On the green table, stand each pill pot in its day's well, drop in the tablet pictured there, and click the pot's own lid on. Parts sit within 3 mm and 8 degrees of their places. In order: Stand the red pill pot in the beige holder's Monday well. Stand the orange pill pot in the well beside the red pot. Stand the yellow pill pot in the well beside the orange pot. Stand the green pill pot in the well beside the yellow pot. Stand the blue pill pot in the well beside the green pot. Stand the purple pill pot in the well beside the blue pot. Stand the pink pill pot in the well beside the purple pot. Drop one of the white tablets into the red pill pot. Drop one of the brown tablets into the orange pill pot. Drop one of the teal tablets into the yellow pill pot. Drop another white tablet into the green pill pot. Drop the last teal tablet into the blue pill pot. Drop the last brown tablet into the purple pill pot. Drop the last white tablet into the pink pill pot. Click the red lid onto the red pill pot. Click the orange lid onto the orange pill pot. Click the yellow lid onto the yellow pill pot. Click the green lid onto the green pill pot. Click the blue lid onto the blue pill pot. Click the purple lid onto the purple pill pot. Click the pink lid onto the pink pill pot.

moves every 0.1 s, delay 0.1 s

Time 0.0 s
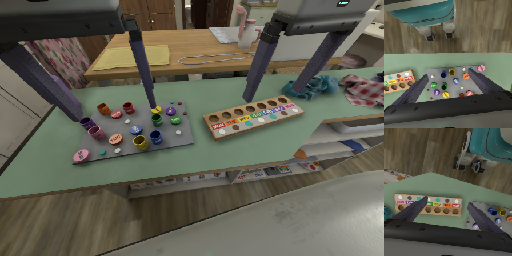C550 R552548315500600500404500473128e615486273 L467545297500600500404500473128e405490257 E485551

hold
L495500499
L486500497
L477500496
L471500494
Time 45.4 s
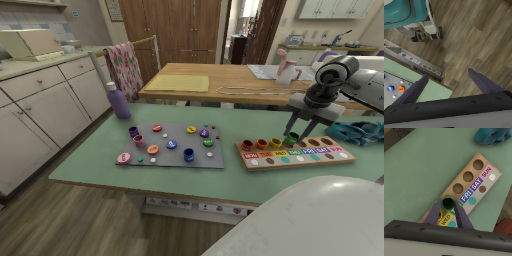C540 R606593344515598512561500421039e634542273 L406548260500600500415500447128e384509193 E468540

hold
hold
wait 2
R500501500
R500503500
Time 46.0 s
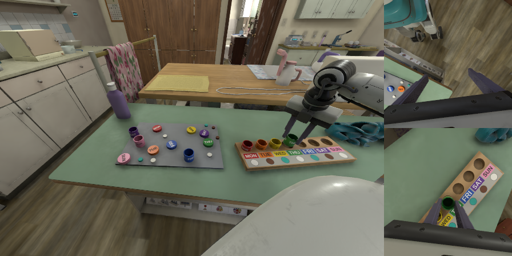C540 R606594344515598512561500421039e634542273 L406549260500600500415500447128e384509193 E468540

R500505500
R500505500
R500505499
R500506499
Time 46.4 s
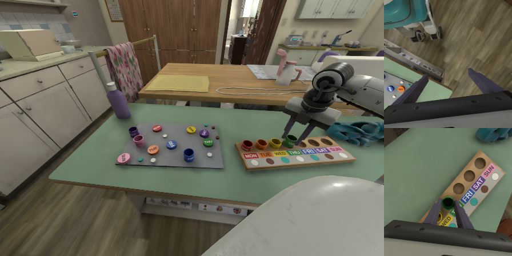C540 R606596344515598512561500421039e634542272 L406549260500600500415500447128e384509193 E468540

R500506500
R500506501
R500505500500500500513
R500504500
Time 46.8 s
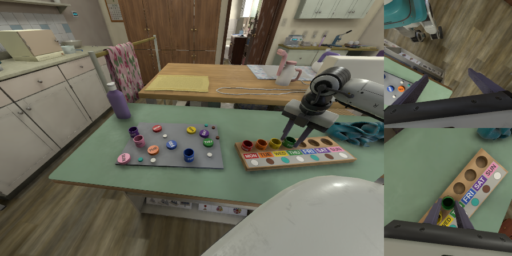C540 R605599344515598512561500421039e634542272 L406549260500600500415500447128e384509193 E468540

hold
hold
hold
hold
R500487500
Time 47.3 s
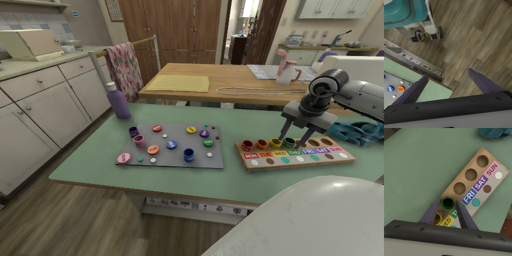C540 R605599344515598512561500421052e634542272 L406549260500600500415500447128e384509193 E468540

R497475499
R488474498500499500500
R476478497500498500508
R463487495500496499500
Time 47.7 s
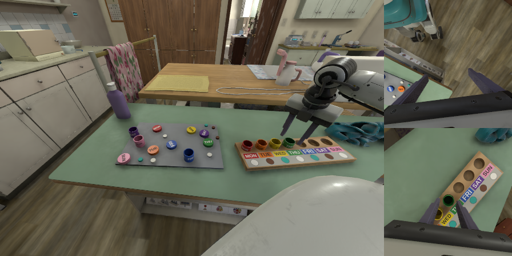C540 R602590343515598513562501421052e633541276 L406549260500600500415500447128e384509193 E468540

R453495493500494500500
R449499492500492500500
R449500493499491500500
R449501493499490500500
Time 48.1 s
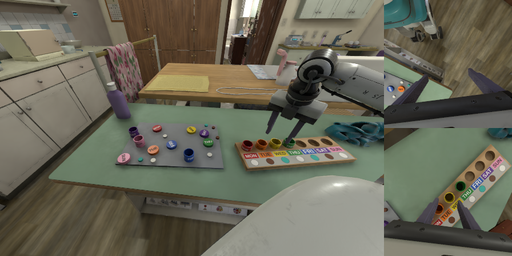C540 R581588340515598514569500428060e629539289 L406549260500600500415500447128e384509193 E468540

R449500493500490501500
R449500492500489501500
R449500492499488501500
R448500493500488501500
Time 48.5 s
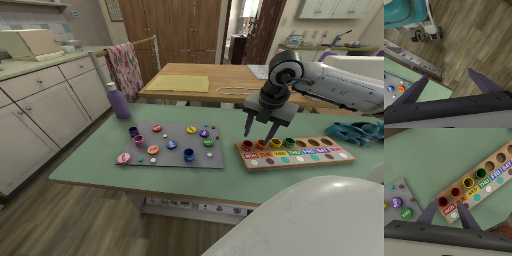C540 R559588337512598516580500440060e619538305 L406549260500600500415500447128e384509193 E468540

R448500493500489500500
R449500492500489500500
R449500492500489501500e459495531
R449501493500489501500e456494528
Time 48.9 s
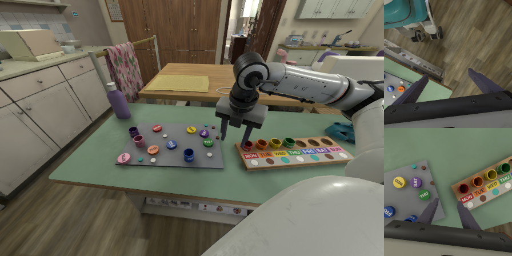C540 R536588333510598518589499455060e601536321 L406549260500600500415500447128e384509193 E468540

R449500493500490501500e453495525
R449502493499492501500e453495521
R452503493500493501500e455487515
R459504494500494501500e462488510
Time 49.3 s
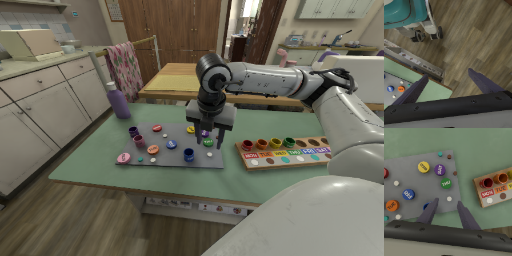C540 R514588330507598518595499468060e580532331 L406548260500600500415500447128e384509193 E468540

R468505495500496501500
R479507497500498501500
R488508498
R494505499
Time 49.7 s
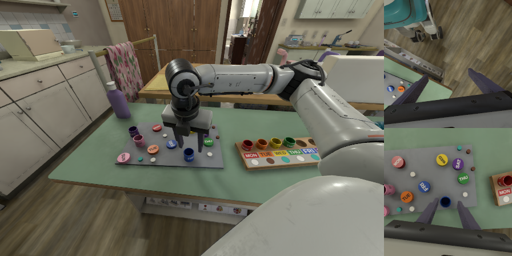C540 R502590328506598519596500472060e570532333 L406548260500600500415500447128e384508193 E468540

hold
hold
hold
R501509500
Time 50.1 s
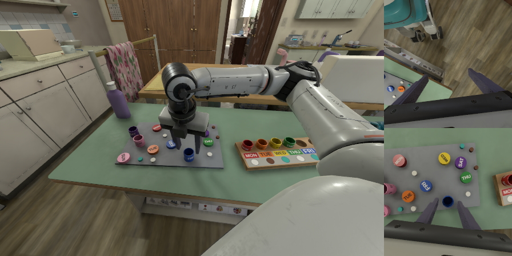C540 R500591328505598519596500472060e570532333 L406548260500600500415500447128e384508193 E468540

R501518501
R501519501
R500514500
R500507500
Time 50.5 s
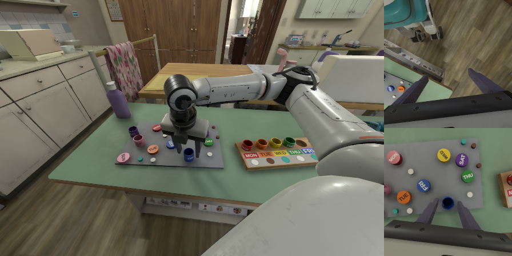C540 R501598328505598519596500472060e570535333 L406548260500600500415500447128e384508193 E468540

hold
hold
R500500499500499500476
hold
R500500500500500500500
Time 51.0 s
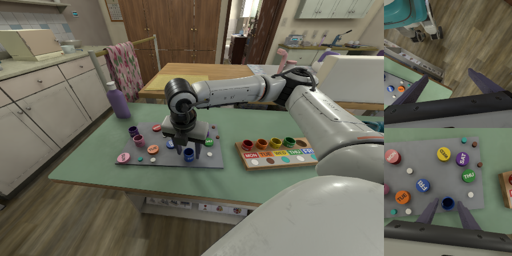C540 R501599328505598519596500473060e570535333 L406548260500600500415500447128e384508193 E468540

hold
hold
hold
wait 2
R503487501
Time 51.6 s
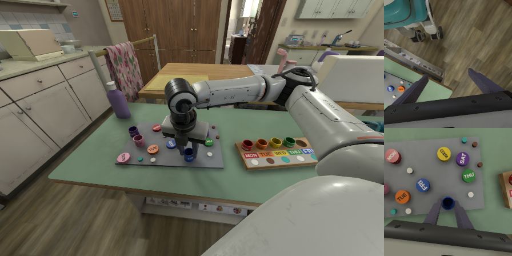C540 R501599328505598519596500473039e570535333 L406548260500600500415500447128e384508193 E468540

R510475502500501500500
R524471503500502500500
R539474505500504500500
R548481507500506500500
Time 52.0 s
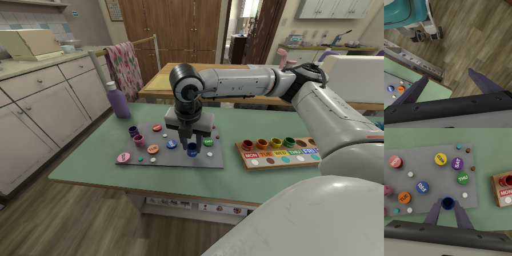C540 R508589329505598519596501471039e581532330 L406548260500600500415500447128e384508193 E468540

R552490507500507499500
R554496507500507499500
R554499508500508499500
R554500508500510499500
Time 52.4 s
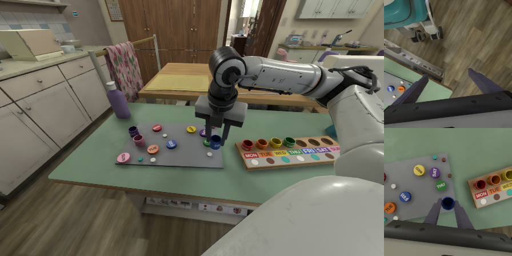C540 R531584332507598519592501461039e603534320 L406548260500600500415500447128e384508193 E468540

R554500507500510499500
R554500507500510499500
R554500508500511499500
R554500508500511499500
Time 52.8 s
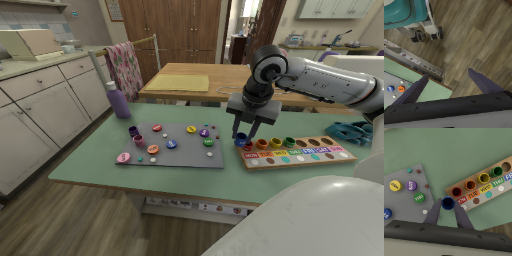C540 R555585336510598517585501447039e620537303 L406548260500600500415500447128e384508193 E468540

R554500508500511499500
R554500508500511500500e520508463 Le500499500
R553500507500510500500e516509465
R553500508500509499500
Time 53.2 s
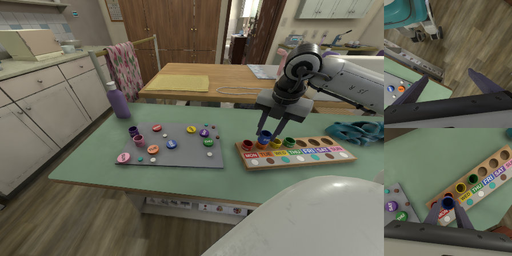C540 R579585339512598515575501434039e630541286 L406548260500600500415500447128e384508193 E468540

R554500507500509499500e510499471
R554500507500509499500e510491470
R553500508501508499500e507484472 Le501498500
R550501508501506499500
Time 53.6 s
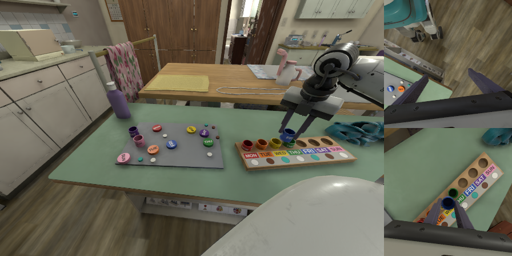C540 R603585343514598512566500424039e634538273 L406549260500600500415500447128e384509193 E468540

R545503507501504499500
R532510505501503500500
R518518502
R507518501
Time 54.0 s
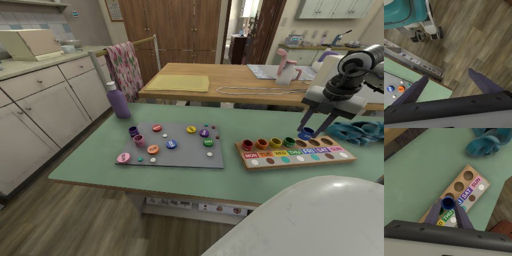C540 R619588345515598512561501421039e635536267 L406548260500600500415500447128e384508193 E468540

R501514500500500499500
R500508500
R500503500
hold
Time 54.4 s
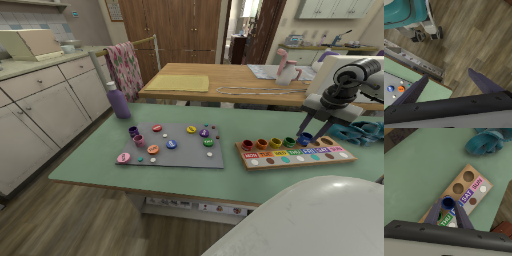C540 R621593345516598512561500421039e635536267 L406548260500600500415500447128e384508193 E468540

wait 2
R500501500
R500503500
R500505500
R500505500
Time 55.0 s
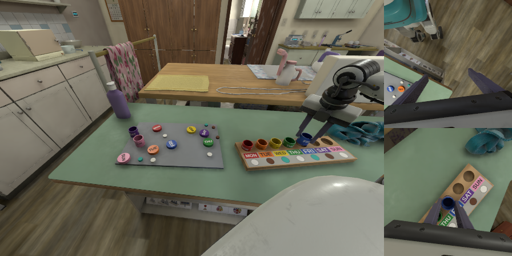C540 R621594345516598512561500421039e635536266 L406548260500600500415500447128e384508193 E468540

R500505500
R500505500
R500506500
R500506500
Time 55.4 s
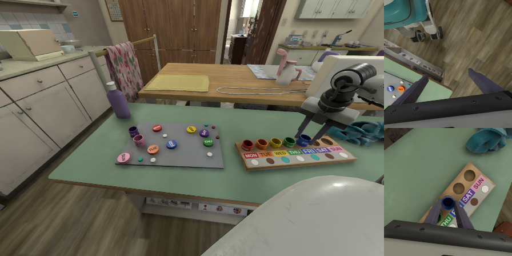C540 R621597345516598512561500421039e635536266 L406548260500600500415500447128e384508193 E468540

R500506500
R500504500500500500513
hold
hold
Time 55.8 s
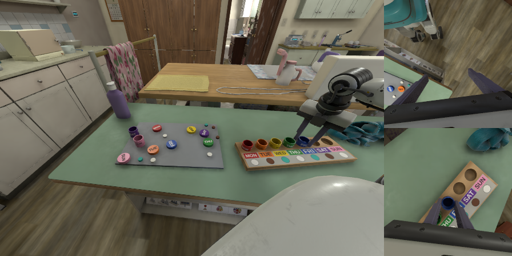C540 R621599345516598512561500421039e635536266 L406548260500600500415500447128e384508193 E468540

hold
hold
hold
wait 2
R499487500e500502501
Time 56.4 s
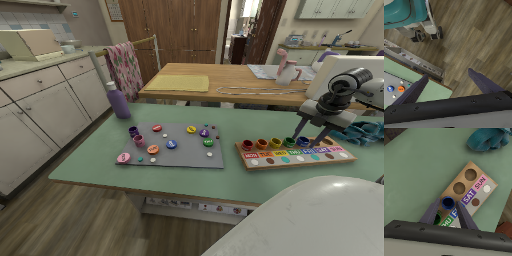C540 R621599345516598512561500421052e635536266 L406548260500600500415500447128e384508193 E468540

R497475501e500504503
R486473502500498500500
R473478502500497500507
R459487504500495500500
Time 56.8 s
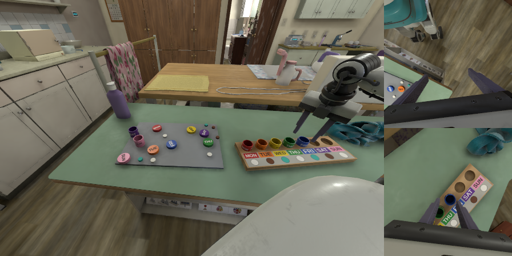C540 R614588346515598513563500422052e634537270 L406548260500600500415500447128e384508193 E468540

R451495505500492500500
R446499505500490499500
R445501505500490499500
R446501505500489500500
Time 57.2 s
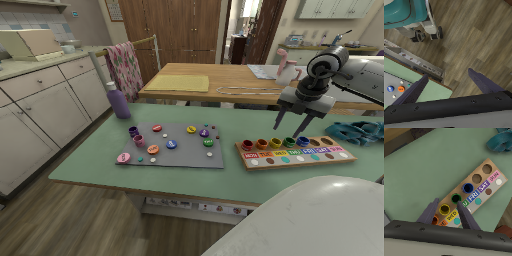C540 R591587348515598515573500431059e631536283 L406548260500600500415500447128e384508193 E468540

R446500505500487500500
R446500505501486500500
R445500505501485500500
R445500505501484500500
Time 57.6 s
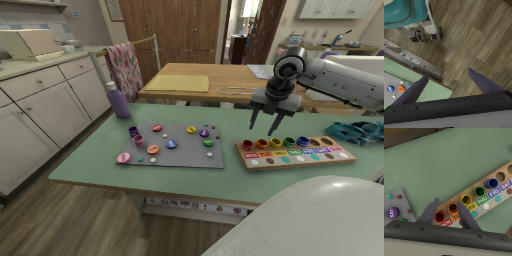C540 R568587350512597519586499448059e622538300 L406548260500600500415500447128e384508193 E468540

R445500505501484500500
R446500505501484500500e469501534 Le500500500
R446500505501483501500
R445500505501483501500
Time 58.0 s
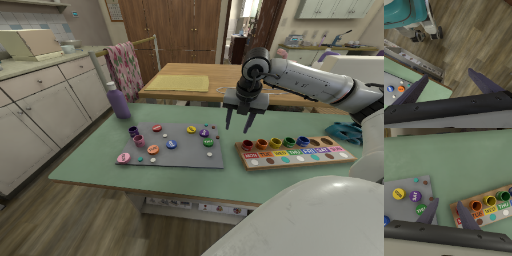C540 R543587352507597523596500471059e609539315 L406548260500600500415500447128e384508193 E468540

R445501505501483500500
R445500505501482500500
R445500505501482501500
R445499505501483501500
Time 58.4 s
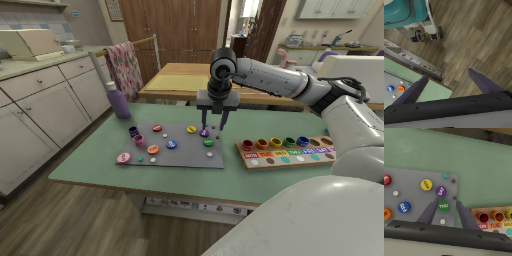C540 R519587354501597525600499498059e591540327 L406548260500600500415500447128e384508193 E468540

R445500505502483501500
R444500505502483501500e459497513
R445500505502483501500
R445499505501484501500
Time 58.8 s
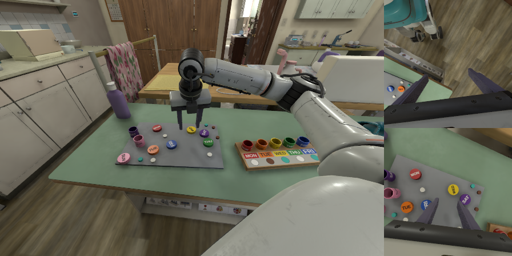C540 R495587356494596526597500523059e571539333 L406549260500600500415500447128e384508193 E468540

R445500505501485501500
R445500506501486501500
R445500505501486501500
R445500505502487501500
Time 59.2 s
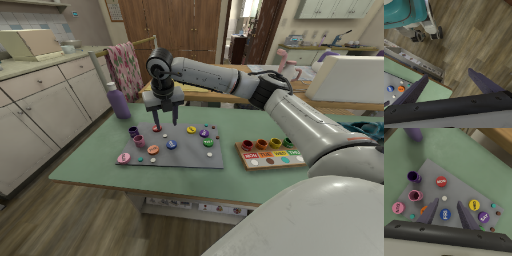C540 R470587358488596524590500544059e551539334 L406549260500600500415500447128e384508193 E468540

R446500506502489501500
R447501506501490502500
R449502505501492502500
R457504504501494501500
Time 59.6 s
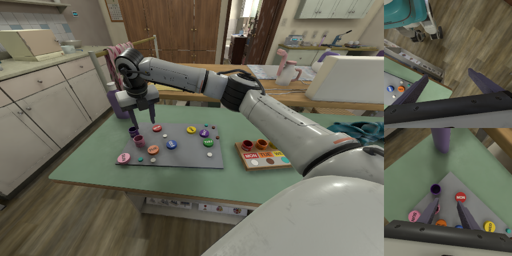C540 R450588360484596523583500556059e535538331 L406549260500600500415500447128e384508193 E468540

R466506504501495501500
R478507504
R489507503
R496505502
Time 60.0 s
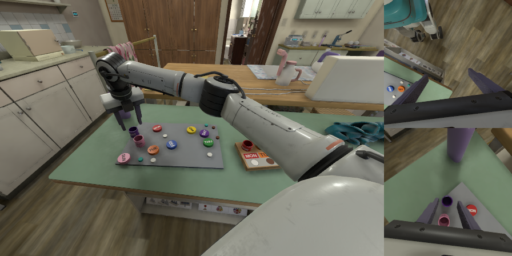C540 R436591361482596523579500561059e519537324 L406549260500600500415500447128e384508193 E468540

hold
R500500500
hold
R500501500
R500510500
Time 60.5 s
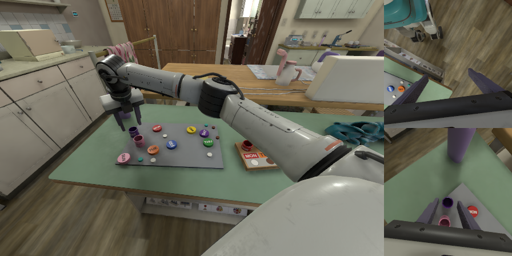C540 R436591361482595523579500561059e519538324 L406549260500600500415500447128e384508193 E468540

R500518500
R500519500
R500514500500499500500
R500508500
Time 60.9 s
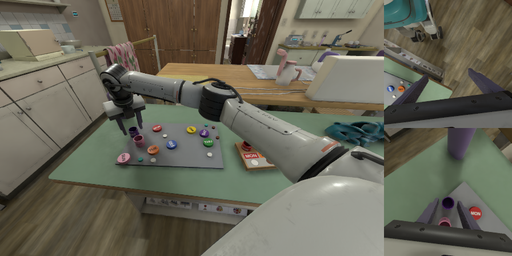C540 R436599361482596523579500561059e520541324 L406549260500600500415500447128e384508193 E468540

R500502500500500500500
hold
R500499500500500500477
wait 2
R500500500
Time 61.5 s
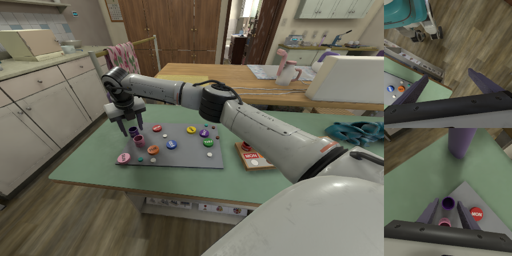C540 R436599361482596523579500562059e520542324 L406549260500600500415500447128e384508193 E468540

hold
hold
hold
hold
R504488500
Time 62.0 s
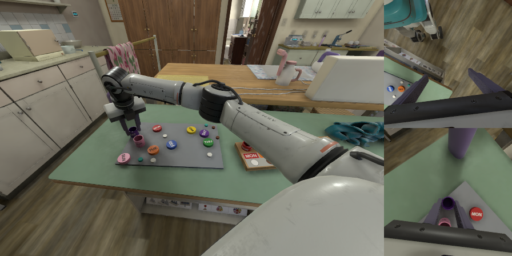C540 R436599361482596523579500562039e520542324 L406549260500600500415500447128e384508193 E468540

R509476499500501500500
R523471498500503500500
R537474497500505500500
R548481497500506500500
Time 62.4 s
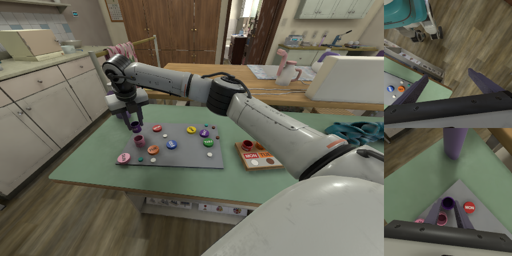C540 R445588361482595525581500558039e530537329 L406549260500600500415500447128e384508193 E468540

R553489496499508499500
R554496496499509499500
R554499496499510499500
R555501495499511499500
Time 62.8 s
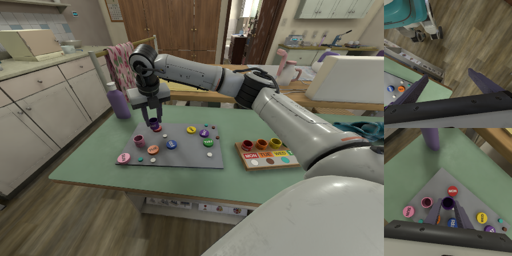C540 R469585359486595527588500547039e551538334 L406549260500600500415500447128e384508193 E468540

R555501495499512500500
R556501496499513500500
R556501496499514499500
R555501496499515499500
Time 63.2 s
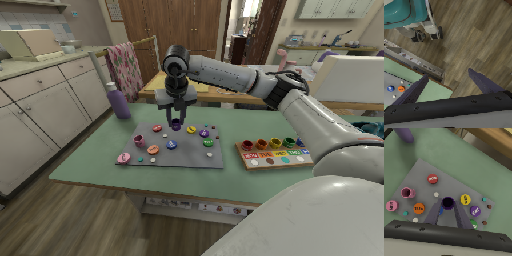C540 R493585357491595529596501530039e572539333 L406549260500600500415500447128e384508193 E468540

R555501495499515499500
R556501495499515499500
R555501496500516499500
R555500496500516499500
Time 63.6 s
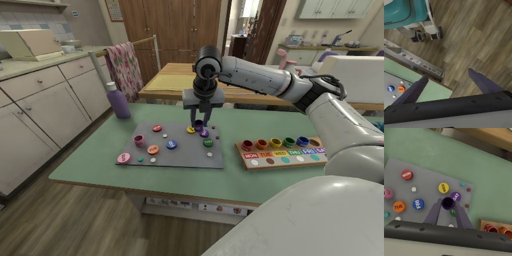C540 R517585355498595530600500507039e591540327 L406549260500600500415500447128e384508193 E468540

R555500496499516499500
R555501496499516500500
R554501496500516500500
R554500495500516499500
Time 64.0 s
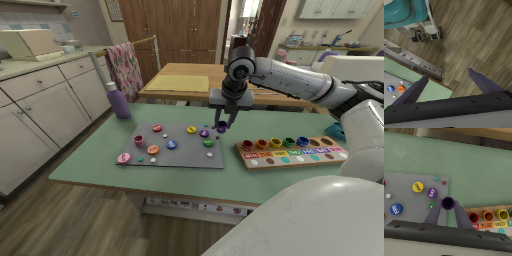C540 R541585354504595530598501482039e608539315 L406549260500600500415500447128e384508193 E468540

R555499496499516499500
R555500496499516499500
R554501496500515499500
R554500496500515500500
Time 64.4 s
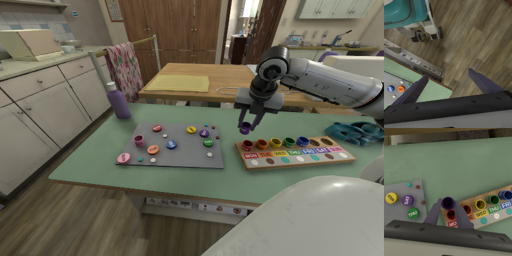C540 R565585352512595527591500459039e622538300 L406549260500600500415500447128e384508193 E468540

R554499496500515500500e522500464
R554500496500514499500e518502465
R554500496500513499500e515502466
R554500496500513500500
